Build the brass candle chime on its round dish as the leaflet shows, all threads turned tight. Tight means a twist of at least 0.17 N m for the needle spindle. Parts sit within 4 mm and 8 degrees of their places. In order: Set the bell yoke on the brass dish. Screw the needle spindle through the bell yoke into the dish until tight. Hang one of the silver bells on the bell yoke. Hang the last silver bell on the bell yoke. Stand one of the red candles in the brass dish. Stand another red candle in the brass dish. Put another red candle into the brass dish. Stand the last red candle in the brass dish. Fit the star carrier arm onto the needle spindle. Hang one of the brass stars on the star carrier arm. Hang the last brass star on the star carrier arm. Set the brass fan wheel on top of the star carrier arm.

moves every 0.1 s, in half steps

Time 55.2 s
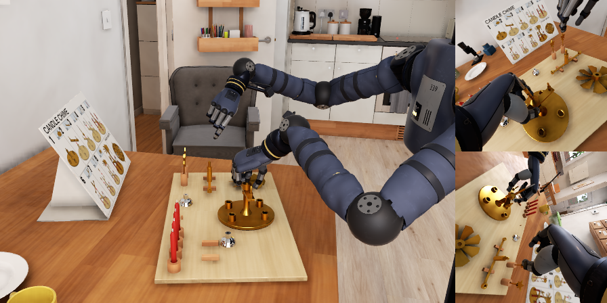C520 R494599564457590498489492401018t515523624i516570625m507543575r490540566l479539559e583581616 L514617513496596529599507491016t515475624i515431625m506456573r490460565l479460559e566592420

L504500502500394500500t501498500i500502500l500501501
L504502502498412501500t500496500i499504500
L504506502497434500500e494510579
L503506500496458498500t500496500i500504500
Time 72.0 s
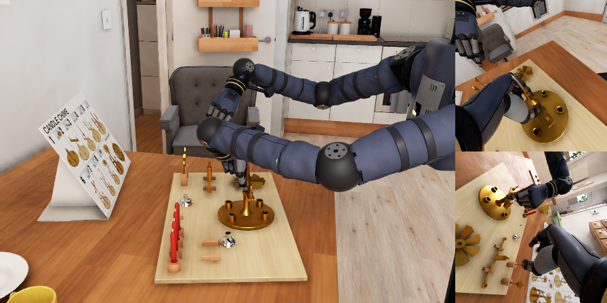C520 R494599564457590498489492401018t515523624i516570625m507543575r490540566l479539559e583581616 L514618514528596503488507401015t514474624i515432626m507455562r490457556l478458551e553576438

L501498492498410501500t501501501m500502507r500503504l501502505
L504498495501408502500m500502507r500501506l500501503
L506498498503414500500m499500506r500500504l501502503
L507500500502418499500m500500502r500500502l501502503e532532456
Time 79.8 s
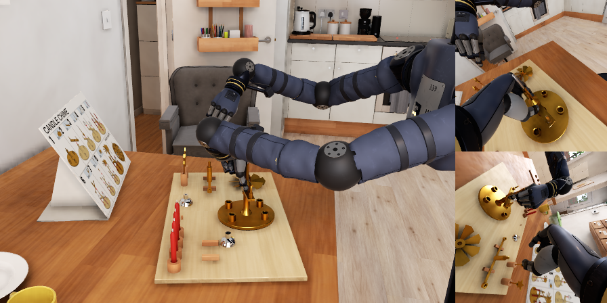C520 R494599564457590498489492401018t515523624i516570625m507543575r490540566l479539559e583581616 L514618514529596501479507403009t515470624i515437626m507455562r490458556l478458551e553574442

L502500499498516501500
hold
hold
Lt501491497i502511496r500499500
L502502499500500500500t501497499i501504499
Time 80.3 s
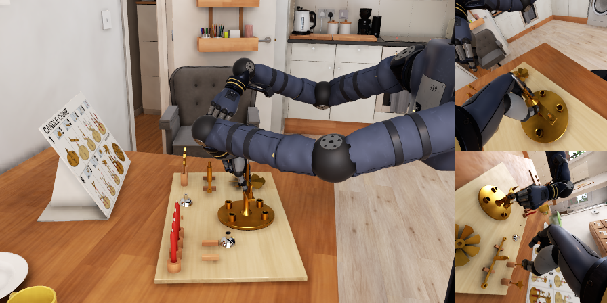C520 R494599564457590498489492401018t515523624i516570625m507543575r490540566l479539559e583581616 L514618514529596498471507404009t515470624i515437626m507455562r490458556l478458551e552573446

Lt500501500i500499500r500501500
L500500497500494500500t500502500i500498500r500501500
L500500497498476501500t500503500i499497500
L499498496500454503500t500504500i499496500
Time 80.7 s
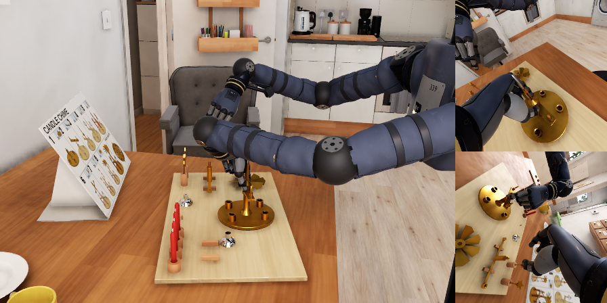C520 R494599564457590498489492401018t515523624i516570625m507543575r490540566l479539559e583581616 L514618514529596500478507403013t514472624i515434626m507455562r490458556l478458551e553574442

L500496493501428502500i500495500m500500502r500502502l500501501e522528399
L501498492500410500500i500497499m500501507r500501506l501502505
L504498495500408500500m500500507l500502503
L506498498501414502500i500501500m500500506r500500504l501501505
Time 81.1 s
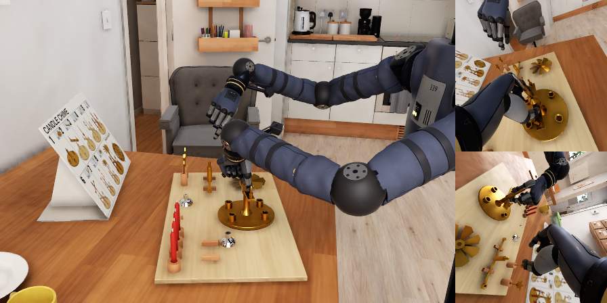C520 R494599564457590498489492401018t515523624i516570625m507543575r490540566l479539559e583581616 L514618513524596513529506404017t514475624i515430625m507456567r490460560l478460554e558579421

L507500500503418500500i500501500m500500502r500500502l501501504e534532455
L506502498502418499500m499500502r500500502l501501504e535554484
L503500498500414500500m499500502r500500502l500500502
L502500499500406500500t501500500r500500502
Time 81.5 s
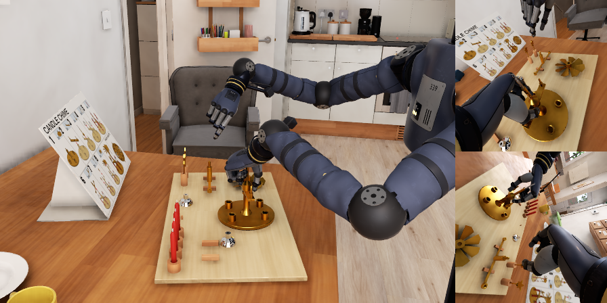C520 R494599564457590498489492401018t515523624i516570625m507543575r490540566l479539559e583581616 L514618513510596526584506445017t514476624i515431625m506456571r490460564l479461559e565587415

L504500502500398500500m500500502r500500502l500500501
L504500502500394500500
L504500502498394501500t500498500i500502500m500500502e490530597
L504502502497410500500t500496500i500504500
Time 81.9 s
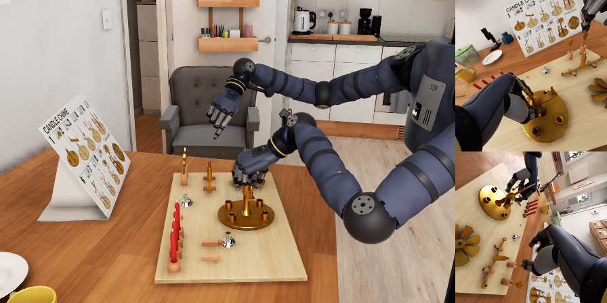C520 R494599564457590498489492401018t515523624i516570625m507543575r490540566l479539559e583581616 L514618514489596527598507518017t515475624i515431625m506456573r490460566l479461560e565595429

L504504502497432500500t500496500i500504500e491508579
L503504500497456500500t500496500i500505500
L502502499497476500500t500496500i500505500
Lt500501500i500505500
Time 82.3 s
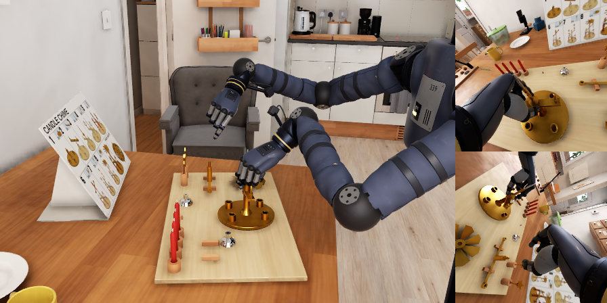C520 R494599564457590498489492401018t515523624i516570625m507543575r490540566l479539559e583581616 L515618514480596521586507551011t515471624i515436626m506456574r490460566l479461560e565597441

L500502500499502498500t500498499i500502499
L499502498499518498500t500493498i501506498m500500499r500500499l500500499
L499500498500536500500t501488497i502510497m500500497r500500497l501500497
L498500497500558500500t501487497i502512497
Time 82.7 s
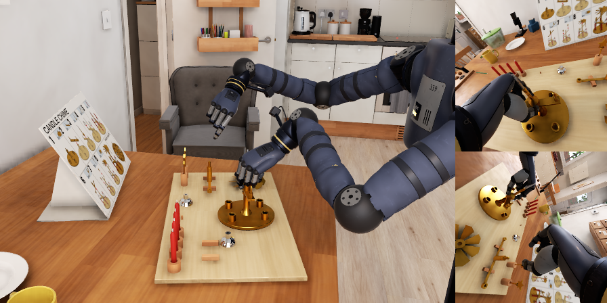C520 R494599564457590498489492401018t515523624i516570625m507543575r490540566l479539559e583581616 L515618514483596522591507540009t515471624i515437625m506456573r490460565l479461559e565597437

L496500498500578500500m500500497r500500497l501499497e501476412
L496500498500590500500m500500497r500500497l501500497
L496502498500592500500i502512496m500500497l500500498
L496502501502592499500m500500497r500500497l500500498
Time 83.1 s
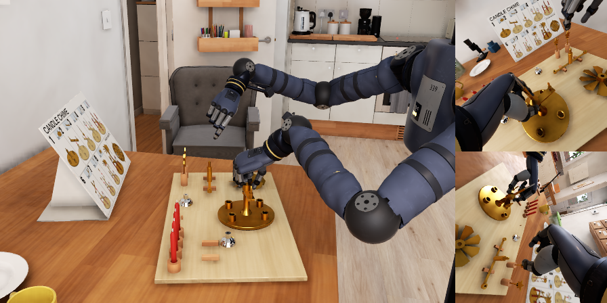C520 R494599564457590498489492401018t515523624i516570625m507543575r490540566l479539559e583581616 L514618513499596527598507479008t516470624i516437625m506456569r490460561l479461555e565590420

L496502501500592497500
L496502501502588499500t500489497m500500497r500499497l500499498
L497502502502582499500
L497500502502580499500m500500497r500499498l500499498
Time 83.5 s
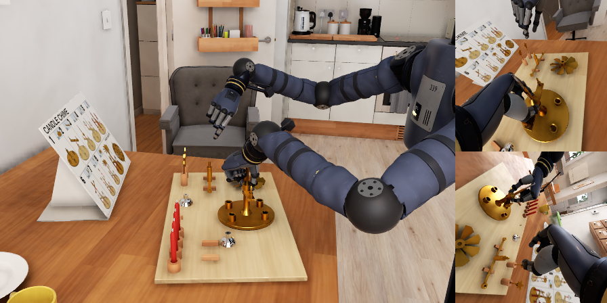C520 R494599564457590498489492401018t515523624i516570625m507543575r490540566l479539559e583581616 L514618514516596522565506425008t516469624i516436625m506456566r490459558l479460553e562582416

L498500504502582499500
L498502504502584499500m500499498r500499499l500499499
L500502503500588500500
L501500504501584502500
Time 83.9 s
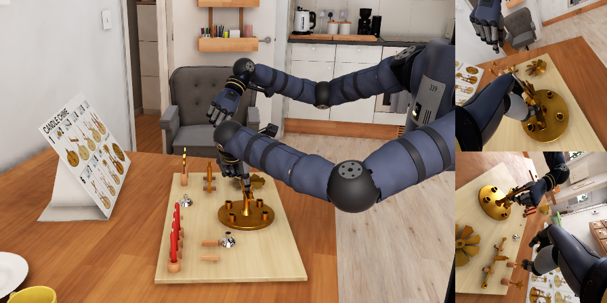C520 R494599564457590498489492401018t515523624i516570625m507543575r490540566l479539559e583581616 L513618514526596511518507402009t517469624i515436625m506455563r490458557l478459551e556579430

L504500505500568500500t498490497r499499499
L504500502500546500500
L503500500500526500500
hold
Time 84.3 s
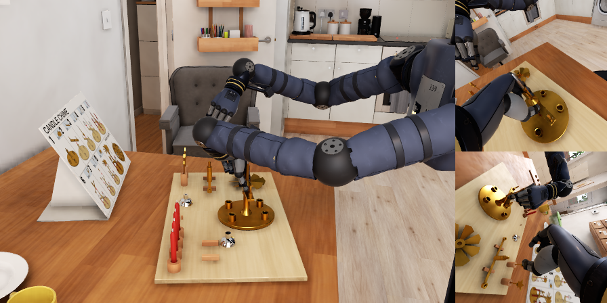C520 R494599564457590498489492401018t515523624i516570625m507543575r490540566l479539559e583581616 L514618514529596500473508404009t518470624i515436625m506455563r490458556l478458551e552574445

L503500498498504501500
hold
L502500499t496489497r500499500
hold
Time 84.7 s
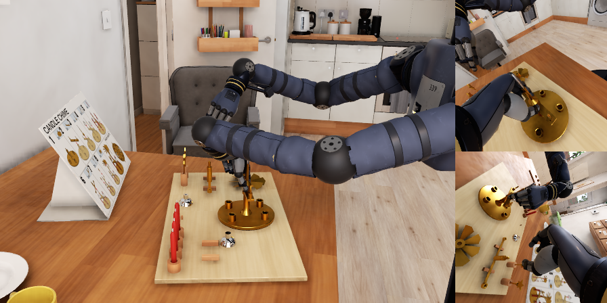C520 R494599564457590498489492401018t515523624i516570625m507543575r490540566l479539559e583581616 L514618514529596499472507404009t517470624i515436625m506455563r490457556l478458551e552574446

hold
Lt498493498i501508498
Lt500499500i500501500
Lt500501500i500499500
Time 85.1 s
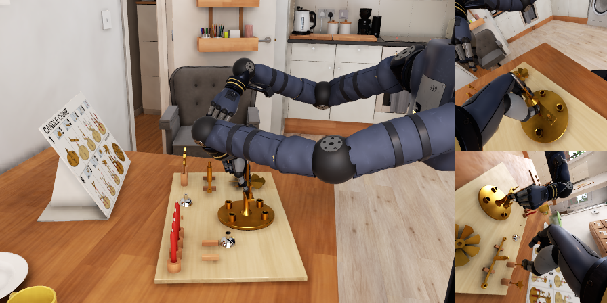C520 R494599564457590498489492401018t515523624i516570625m507543575r490540566l479539559e583581616 L514618514529596499471507404010t517470624i515436625m506455563r490457556l478458551e552574446

L502500499500496500500t500502500i500498500
L500500497500478500500t500504500i500497500
L499498496498454501500
L500496493500428503500e522526396
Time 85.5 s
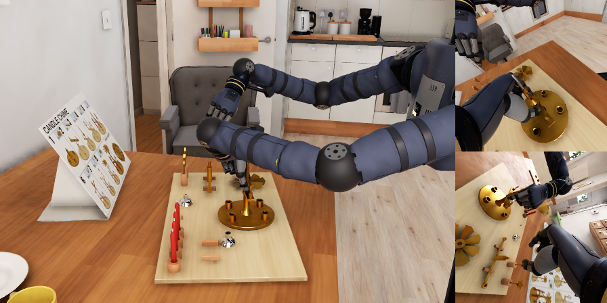C520 R494599564457590498489492401018t515523624i516570625m507543575r490540566l479539559e583581616 L514618514528596503488506401015t517474624i515432625m506455563r490457556l478458551e554577438

L501496492501410502500m500500501r500501501l500500501
L505498494502406499500t499501500i500499500m500501505r500502504
L506500498502412499500m500501506r500500504l501503503
L507500500501414502500r500500503e536538458
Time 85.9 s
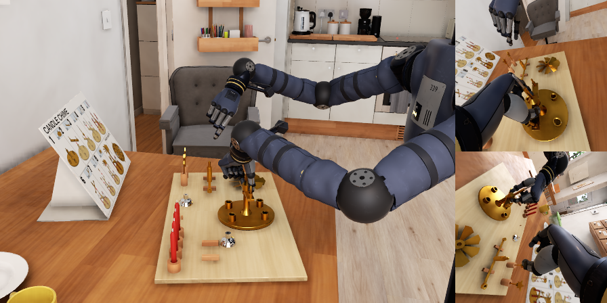C520 R494599564457590498489492401018t515523624i516570625m507543575r490540566l479539559e583581616 L514618513520596519551506414017t516475624i515431626m506456567r490458559l478459553e560580418

L504500499501414502500m500501504r500500503l500501502e538560487
L503500498500410500500m500501504l500500502
L503498498500404500500r500500502
L506498501500396500500m500500502r500500502l501500502
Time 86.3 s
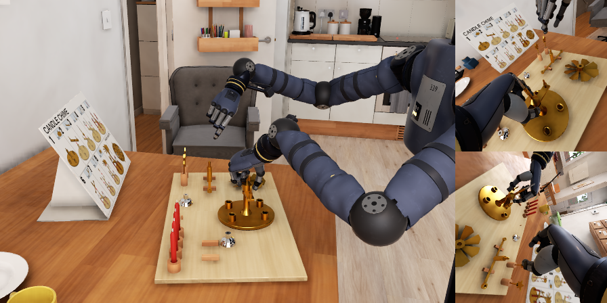C520 R494599564457590498489492401018t515523624i516570625m507543575r490540566l479539559e583581616 L514618513504596528593507464016t516475624i515431626m506457572r490458562l478461556e566591418

L504500502500392500500m500500502r500500502
L504502502500394500500t499496500i500505500m500499502r500501503l500500503e491526599
L504504502497414500500t499495500i500506500l500500503
L504504502497438500500t499495500i500506500
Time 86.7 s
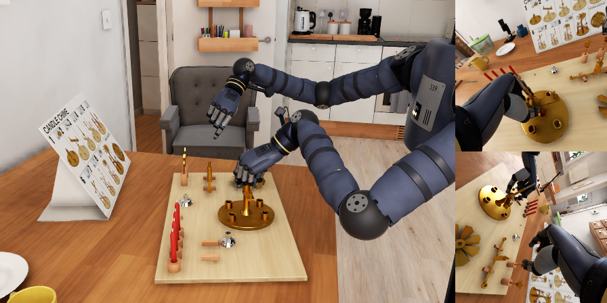C520 R494599564457590498489492401018t515523624i516570625m507543575r490540566l479539559e583581616 L514618514484596525593507535012t515473625i515434626m507456574r490459566l478461559e566597435

L503504500497462500500t500500499i500506500
L502504499497480500500t501494498i501508498
Lt503481494i504519493m500500497r500500498l501500498
L501502502499502498500t504468488i505528487r500500497
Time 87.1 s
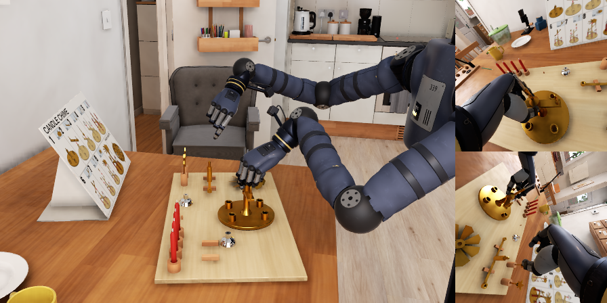C520 R494599564457590498489492401018t515523624i516570625m507543575r490540566l479539559e583581616 L515618513479596520585507552009t515472624i516438625m507456574r490459565l479461559e566599442

L500500500499514498500t504467486i505530485m500500497r500500497l501500497
L500500500500526500500t504467487i505531485m500500497r500500497e496492468
L497500500500538500500m500500497r500500497l501500497
L497500500500548500500m500500497r500500497
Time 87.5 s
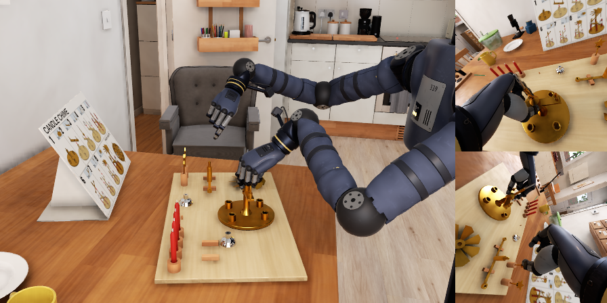C520 R494599564457590498489492401018t515523624i516570625m507543575r490540566l479539559e583581616 L515618513484596523593507536008t516470624i515438625m507456569r490459562l479461556e565597436

L497500500500554500500t503468486m500500497r500500497l500500498
L497500502500554500500m500500497r500499497l500500498
L496500505500544500500e500482457
L499498506502532499500t499469487m500500497r500499498l500499498
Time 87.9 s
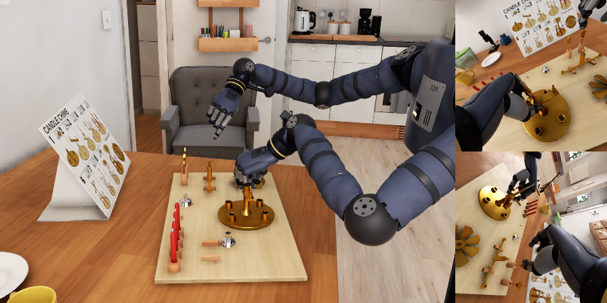C520 R494599564457590498489492401018t515523624i516570625m507543575r490540566l479539559e583581616 L514618512493596527600507501007t519469624i515439625m507456566r490459558l479461553e566594425

L500498507502520499500
L500500507503512500500
Lt497469487i506531485m500499499r499499499l500499499
L503500508500502500500
